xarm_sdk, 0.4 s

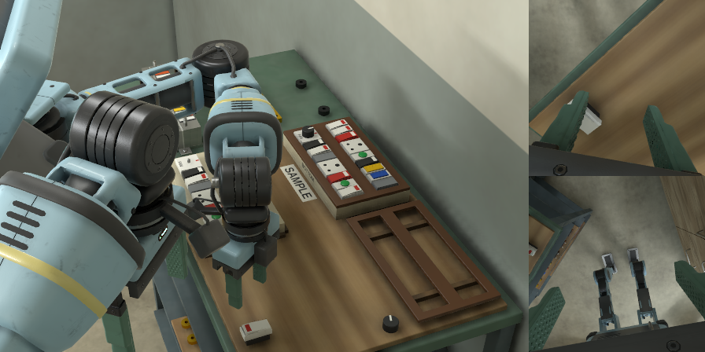R 428 -62 359, 0 0 -100, 0 -100 0, 110. L 404 253 75, -1 0 -100, 24 97 0, 56. Base. Camera 726 -528 934, -28 75 -60, 94 34 -2
right.set_servo_cartesian([427.6, -61.9, 358.9, -179.8, -0.2, -0.1])
right.set_gripper_position(850)
left.set_servo_cartesian([403.9, 253.1, 75.4, -179.7, -0.6, 165.9])
left.set_gripper_position(430)
base.move(0.0, 0.0, 0.0)

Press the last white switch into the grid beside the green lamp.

right.set_servo_cartesian([427.6, -61.9, 358.8, -179.8, -0.2, -0.1])
left.set_servo_cartesian([427.6, 219.5, 75.3, -179.6, -0.1, 137.3])
base.move(0.2, 0.0, 0.0)
